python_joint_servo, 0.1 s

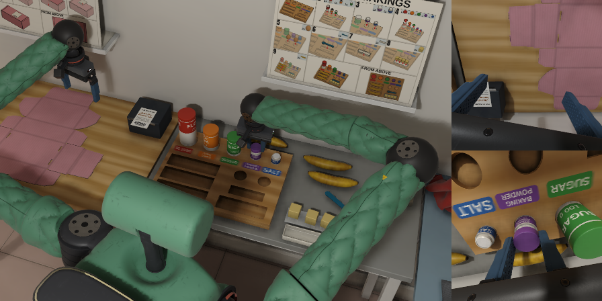R joints 115 18 -110 107 98 -69 73, 701 105 78, 20 4 -98, -23 97 0, 35. L joints 83 95 -53 118 105 -115 27, 480 617 243, 0 0 -100, 0 100 0, 110. Torso joints 461. Camera -393 -442 1359, 58 35 -73, 52 -85 1
right.servo_j([2.006, 0.322, -1.911, 1.875, 1.712, -1.211, 1.269])
right.gripper.move(0.035)
left.servo_j([1.442, 1.652, -0.927, 2.063, 1.834, -2.014, 0.474])
left.gripper.move(0.110)
torso.move(0.461)

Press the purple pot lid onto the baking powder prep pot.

right.servo_j([2.000, 0.321, -1.914, 1.876, 1.705, -1.208, 1.273])
right.gripper.move(0.026)
